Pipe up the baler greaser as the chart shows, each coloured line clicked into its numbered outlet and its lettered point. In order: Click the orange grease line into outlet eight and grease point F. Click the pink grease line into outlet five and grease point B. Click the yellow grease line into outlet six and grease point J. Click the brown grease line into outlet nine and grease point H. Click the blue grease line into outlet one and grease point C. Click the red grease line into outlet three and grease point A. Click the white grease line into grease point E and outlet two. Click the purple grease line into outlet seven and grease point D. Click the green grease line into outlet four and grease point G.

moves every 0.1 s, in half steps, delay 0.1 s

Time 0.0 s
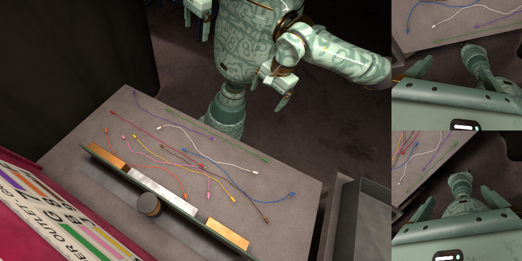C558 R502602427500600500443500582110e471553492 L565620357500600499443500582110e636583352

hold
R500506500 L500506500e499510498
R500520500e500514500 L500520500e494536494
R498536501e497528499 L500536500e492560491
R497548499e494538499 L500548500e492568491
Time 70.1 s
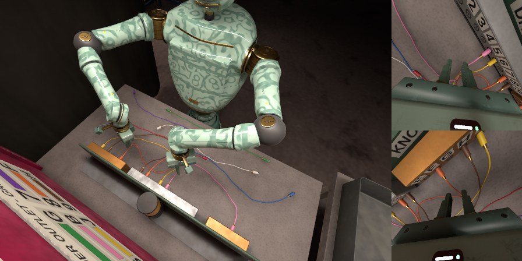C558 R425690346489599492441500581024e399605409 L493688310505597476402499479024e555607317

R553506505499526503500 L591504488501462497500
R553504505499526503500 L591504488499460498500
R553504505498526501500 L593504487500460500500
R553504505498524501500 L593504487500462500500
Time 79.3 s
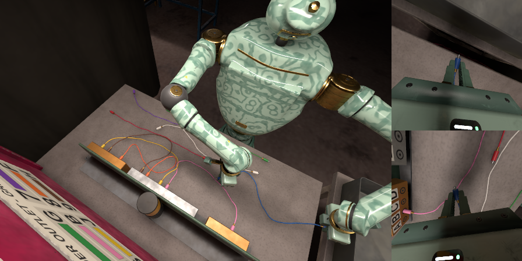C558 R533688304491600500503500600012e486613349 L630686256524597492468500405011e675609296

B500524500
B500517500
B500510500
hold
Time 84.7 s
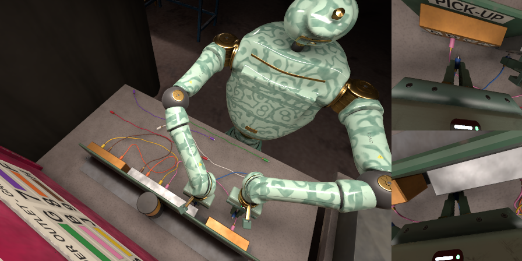C558 R505699283496600492414500551012e486616350 L542687270487597477414500551011e618609276

R489498481495500503500
R486498478493500504500
R487498480
hold
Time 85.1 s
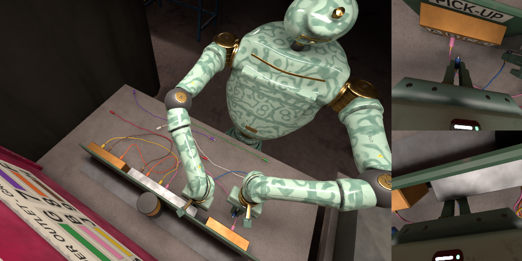C558 R503699281495600492414500551012e488617349 L542686270487596477414500551011e618609276

hold
R496498493497500502500
R499498498498500501500
R500498500500500500500
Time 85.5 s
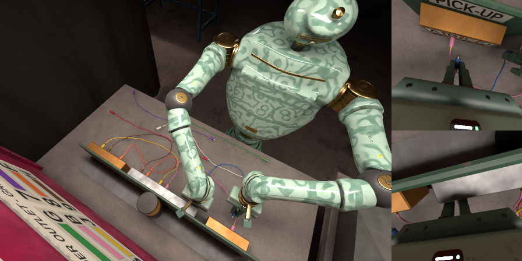C558 R503699280495600492414500551012e488617349 L542686270487596477414500551011e618609276

R501498502
R503498501
hold
hold
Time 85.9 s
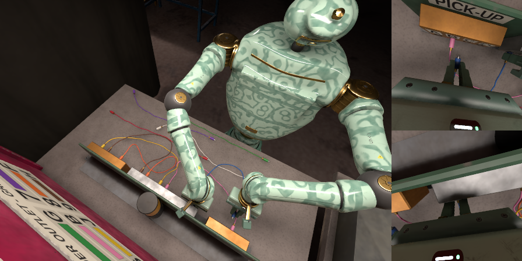C558 R503699280495600492414499551012e488616349 L542687270487597477414500551011e618609276

R501498502500500500512
hold
hold
R501500502
hold
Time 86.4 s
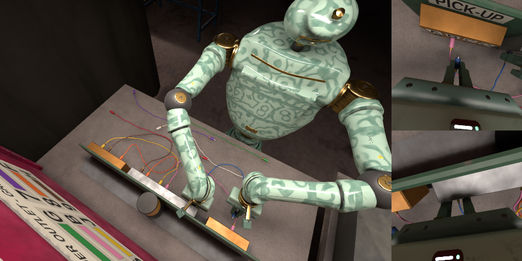C558 R503699281495600492414499551024e488616349 L542687270487597477414500551011e618609276

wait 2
R502488503
R502474508
R500460516500506500500
R500454526500512500500
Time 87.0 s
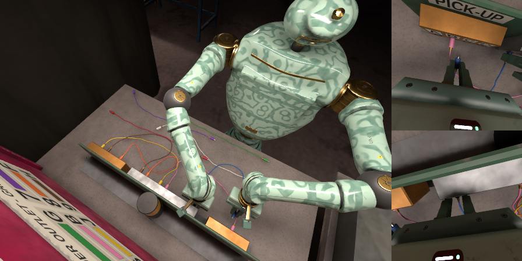C558 R504696281495600492414499551024e487615349 L542687270487597478414500551011e618609276

R495460538500522500500 L492500502
R490470546502532499500 L483504503
R485482552501536497500 L477518500
R482488551499536498500 L475534497
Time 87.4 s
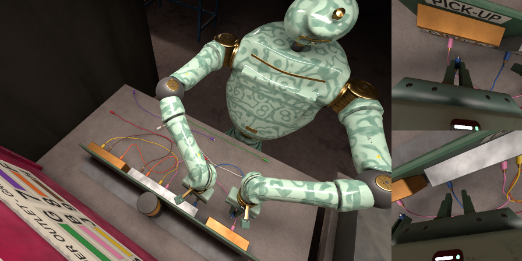C558 R503688290494600493425500566024e478607356 L540687270487597478414500551011e614610277

R482494551500532500500 L480542494
R483498548502528499500 L489538493
R486498539502518499500 L496528493
R492498526500510500500 L498516497
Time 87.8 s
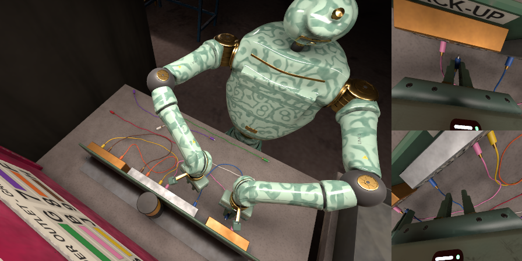C558 R499687299493600494440501580024e473606362 L536695269487597478414500551011e611615278

R497500514 L499506498
R499500506 L500502500
hold
hold
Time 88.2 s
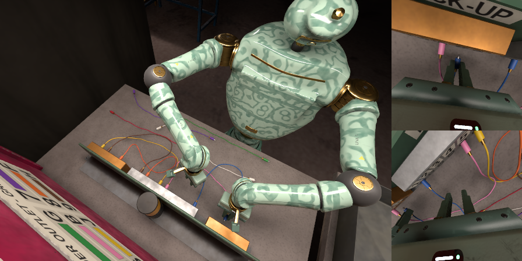C558 R498687303493600494444501583024e471605365 L536697268487597477414500551011e610616278

hold
L499498494
L495498489
L492498486
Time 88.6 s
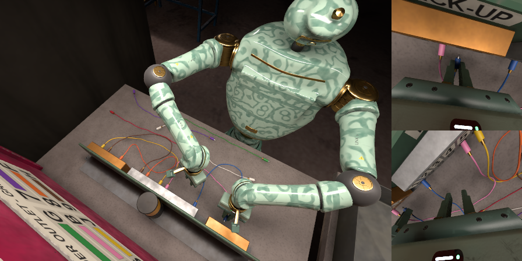C558 R498687303493600494444501583024e471605365 L536697267487597477414500551011e610616278

L492500486501500502500
L492500486
L492498486
L492498486498498501500
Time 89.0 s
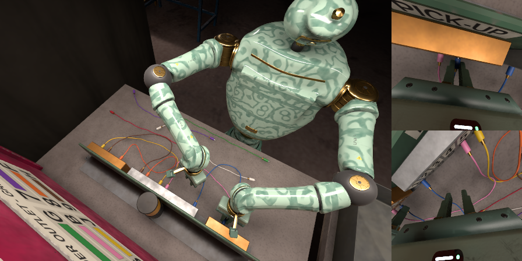C558 R498687303493600494444501583024e471605365 L534698264486597479414499551011e609617279

L490496480495500503500
L486498473493500504500
L484498470491500505500
L487498475
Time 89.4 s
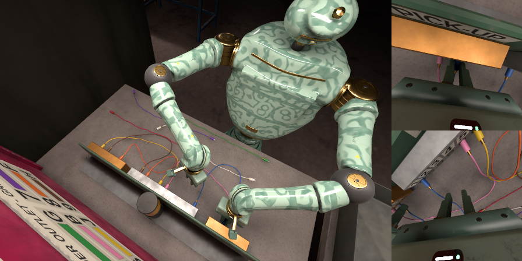C558 R498686303493600494444501583024e471605365 L533697263487597478414499551012e608618279

hold
hold
hold
L496498490497500502500
L499498498498500501500
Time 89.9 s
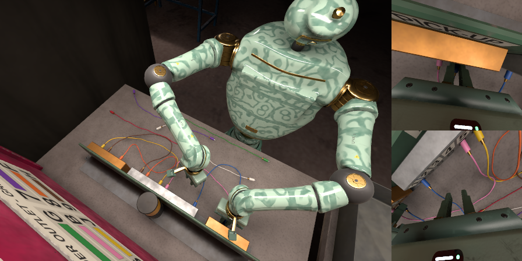C558 R498687303493600494444501583024e471605365 L533697262486596477414499551011e607618280

L501498502500500500500
L502500503
hold
hold
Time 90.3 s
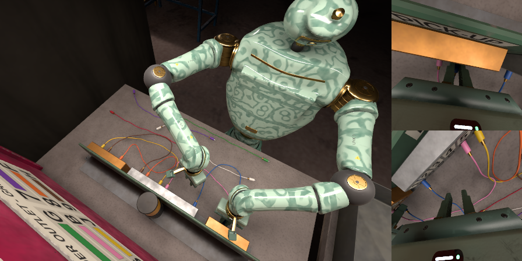C558 R498687303493600494444501583024e471605365 L533697263486596477414499551011e608617279

L501498502
hold
L499498498
L492498484498500501500
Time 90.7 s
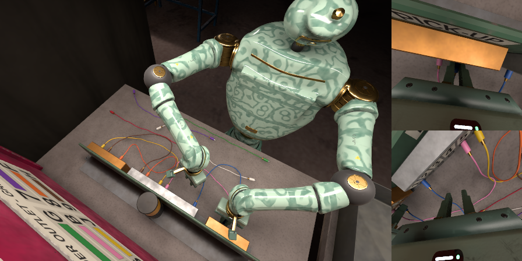C558 R498687303493600494444501583024e471605365 L533697263486596477414499551011e608617279

L484498470495500503500
L479498461491500505500
L479500461491500505500
L479500461
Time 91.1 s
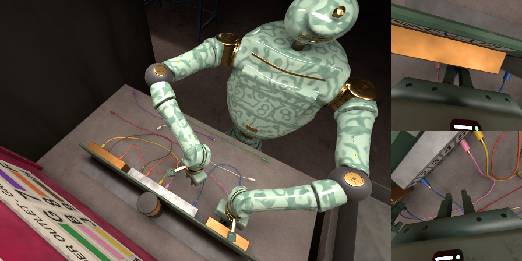C558 R499686304493600494444501583024e471605365 L532697261486596477414500550012e606618280

L480500463
L487500475493500504500
L494500487495500503500
L496500493498500501500
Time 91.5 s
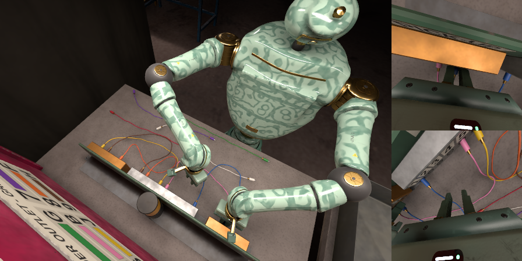C558 R499686303493600494444501583024e471605365 L532697261487597478414500550012e606618280

L498500497
hold
hold
L500500504
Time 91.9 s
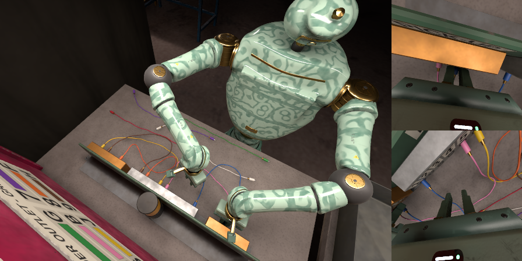C558 R498687303493600494444501583024e470605365 L532697261487597478414500550012e607617280

L507502515
L511506529497496502500
L513508537495490503500
L503522536490482506500
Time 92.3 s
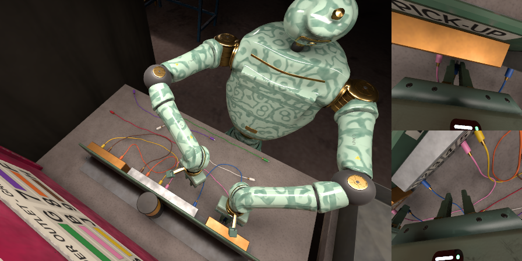C558 R498687303493600494444501583024e471605365 L533698265486596476413500549012e608617279

L493536530485478507500
L489538523489482505500
L489532516492490502500
L492522510
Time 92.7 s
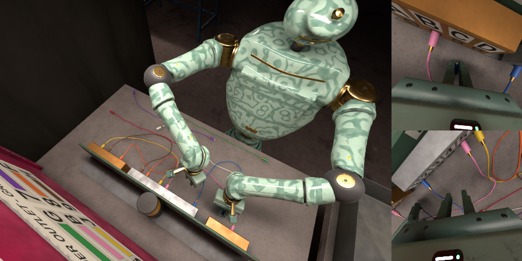C558 R498687303493600494444501583024e471605365 L532705271486593466407500537012e605621281

L495516508498500501510
L496508505500500500507
hold
hold
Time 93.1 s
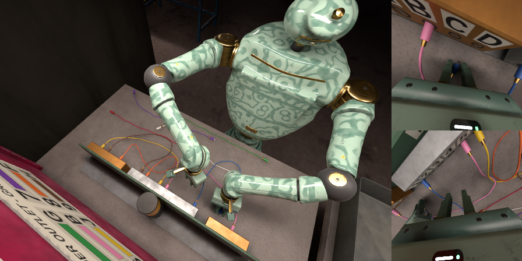C558 R498687303493600494444501583024e471605365 L531708272486593465407500536018e602623283

hold
hold
L501500502503500501500
L504500507508500498500
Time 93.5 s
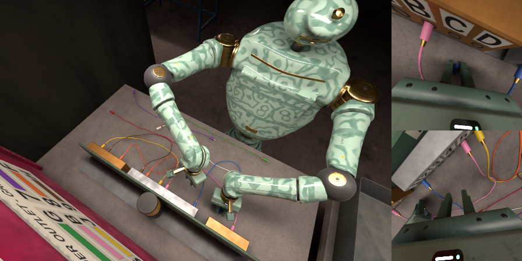C558 R498687303493600494444501583024e471605365 L531708272486593465407500536019e602623283

L507500512513500494500
L506500513516500495500
L504500514516500495500
L504500510511500495500
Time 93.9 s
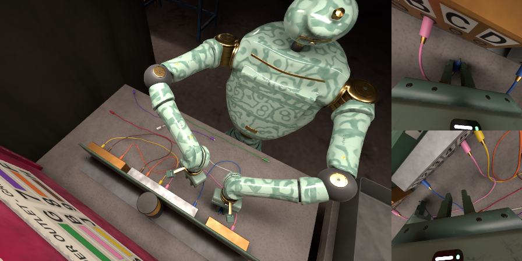C558 R498687303493600494444501583024e471605365 L532708274489596474407499536019e603624282

hold
hold
hold
L502500503506512499500
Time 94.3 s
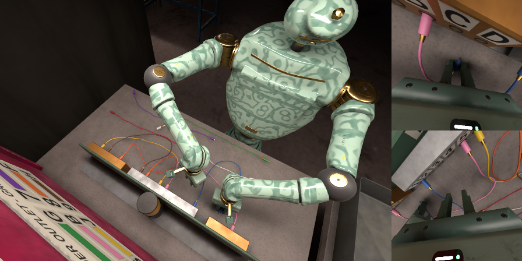C558 R498687303493600494444501583024e471605365 L532709275491597478407500536019e603624283

L503500505511524495500
L502500503513526494500
L502498503510522494500
L502498503507514496500
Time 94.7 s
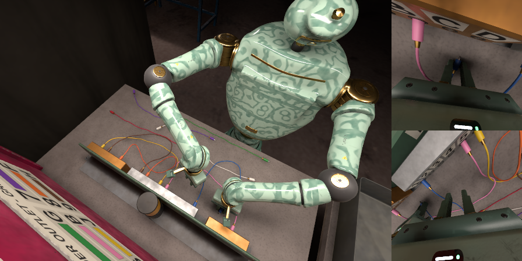C558 R498687303493600494444501583024e471605365 L533709276491599486413499549019e603624282

hold
L500500500
L500500500500500500481
hold
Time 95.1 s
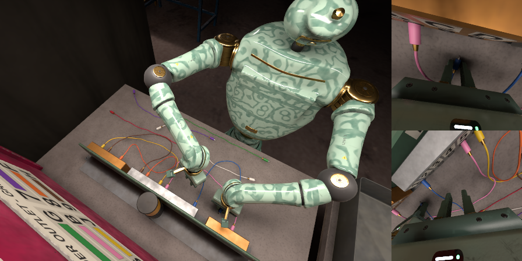C558 R498687303493600494444501583024e471605365 L533709276492599489415499553019e603624282

hold
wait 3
L502490499
L502478496498500501500
L505466490493498504500
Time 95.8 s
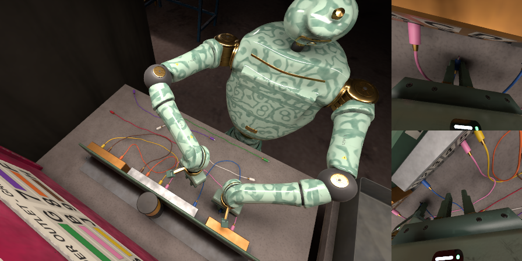C558 R498687303493600494444501583024e471605365 L533708276492599489415500553011e603623282

L508460483486498508500
L513462476483498510500
L513470468483498510500
L512482474490498506500
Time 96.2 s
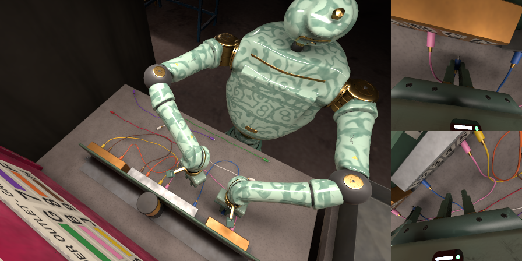C558 R498687303493600494444501583024e471605365 L534701272487597480415499552011e608618279

L507490481
hold
hold
L501498502
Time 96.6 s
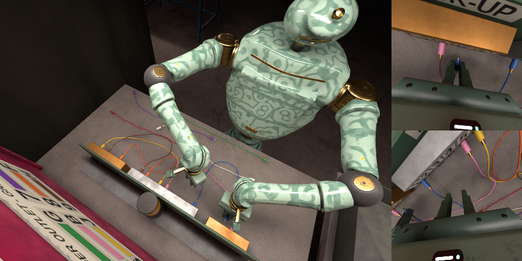C558 R498687303493600494444501583024e471605365 L536698268485596476414499551011e611616278

hold
hold
hold
L496500493499498498500
L493500488501498497500
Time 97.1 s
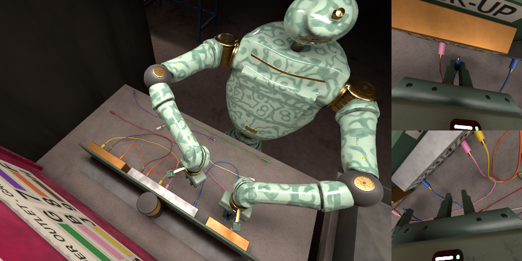C558 R498687303493600494444501583024e471605365 L536698268485596476414499551011e611616278

L491498485
L491498485
L491498485
L492500486
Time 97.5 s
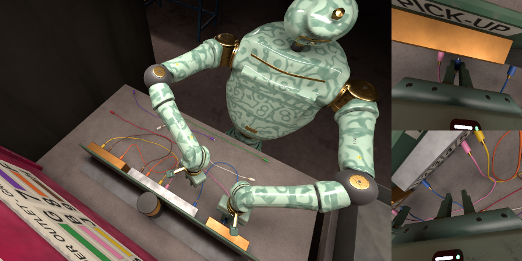C558 R498687303493600494444501583024e471605365 L534698265486596476414500551011e609616279

L495500491
L497498495
hold
hold
L494498487497500502500
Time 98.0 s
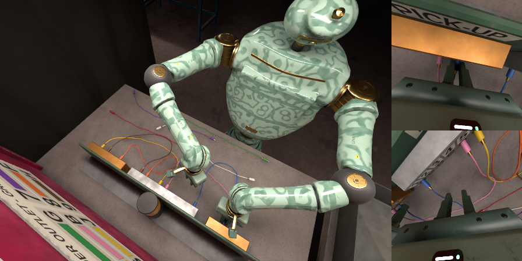C558 R498687303493600494444501583024e471605365 L533698264487596477414500551011e607617279

L490498480495500503500
L489500478493500504500
L490500480
hold
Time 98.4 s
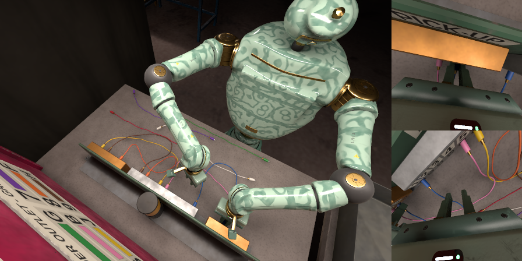C558 R498687303493600494444501583024e471605365 L533698262486596475414500551012e607617280

hold
L496500493498500501500
L499500498500500500500
L501500502e506506499
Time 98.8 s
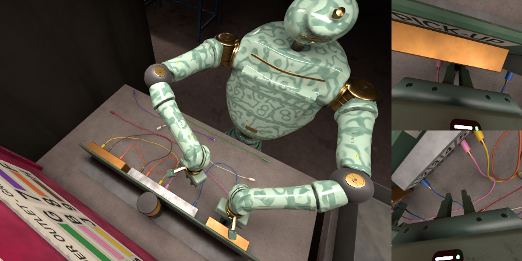C558 R498687303493600494444501583024e471605365 L533698262486596475414500551011e607617280

L502500503502500499500
hold
L502500503
hold
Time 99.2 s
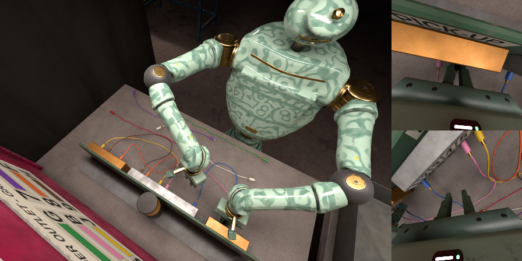C558 R498687303493600494444501583024e471605365 L533698262486596475414500551011e607618279

hold
L502500503500500500512
hold
L502500503
hold
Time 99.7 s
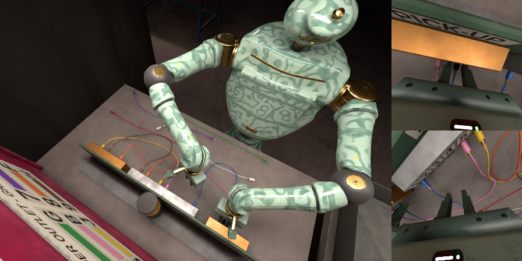C558 R498687303493600494444501583024e471605365 L533698263486596475414500551023e608618279

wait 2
R488500512 L502486503
R473500526501504502500e479506527 L504472507500498500500
R453500545499512503500e467502546 L505458516500492500500
R435500563498518504500 L506454525502484499500
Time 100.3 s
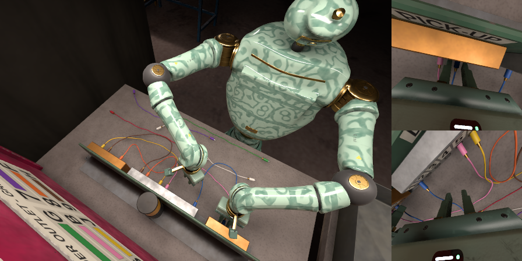C558 R496687305492600495444500583024e469606367 L533696263486596475413500550023e608616279

R425498572498520504500 L505458535500474500500
R420500577499522503500 L506470544500466500500
R418500576500524504500 L504482549502464499500
R419500575499524506500 L504492552502464499500
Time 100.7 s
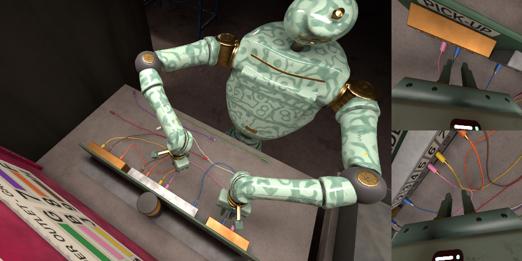C558 R481687320489599494457500590024e460604383 L534688270490596474406500534023e608610279

R419500575499524506500 L504498552502464499500
R419498578499524506500 L502502553500464500500
R419500578500524504500 L502502553500462500500
R420500577500524504500 L503504555502462499500
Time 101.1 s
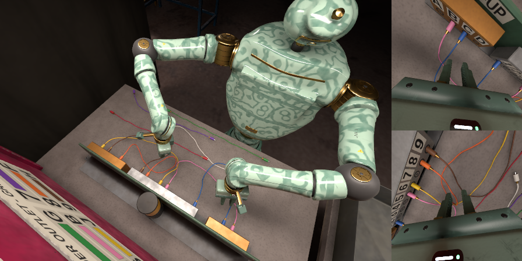C558 R464687336485599496474500596024e455604402 L535687281498596473400500508023e603609281

R419500578500524504500 L504504552502464499500
R419500578500522504500 L504504552500464500500
R419498578501522506500 L502502553500464500500
R420498577501524506500 L502502553502462499500
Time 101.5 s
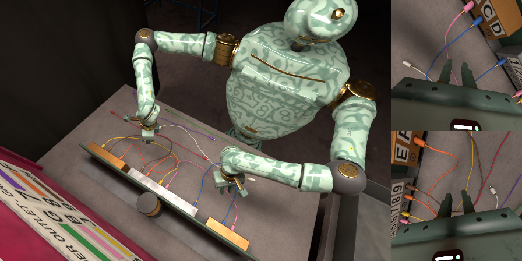C558 R447687352482598498490500600024e454606420 L535688292505596474402500481023e598611284

R420500577501524506500 L504504552502462499500
R420500577500524504500 L504504552500464500500
R420500577500524504500 L504502552500464500500
R420498577501524506500 L502502553500464500500e480522517
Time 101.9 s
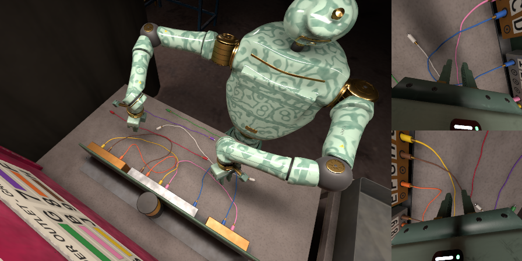C558 R430687369479598502508500600024e457608434 L536689303512596476411500455023e592613287

R421498574501522506500 L502504553502464499500
R425498572500522504500 L504504552500464500500
R434500564500518504500 L504504552500466500500
R445500552502514503500 L501502551500468500500
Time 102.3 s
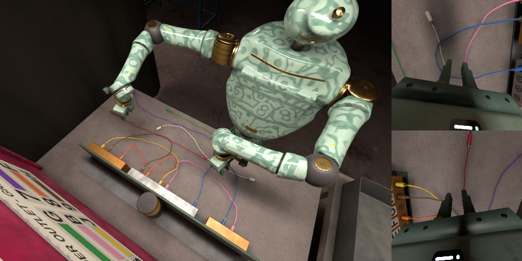C558 R414687385477597506524500597024e459610441 L537689314518596481426500432023e588617291

R464500536502510503500 L502502541500478500500
R476498522 L503502528500490500500
R488498512 L502500515
hold
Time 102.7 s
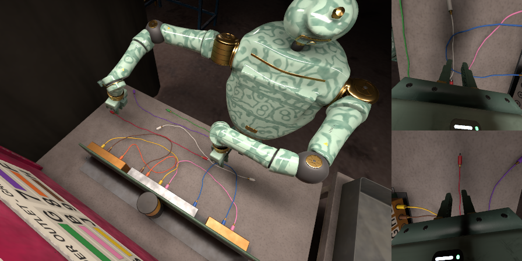C558 R404688394475597509532500595024e460610443 L537690323521596484439500421023e585620294

hold
hold
hold
hold
B500494500
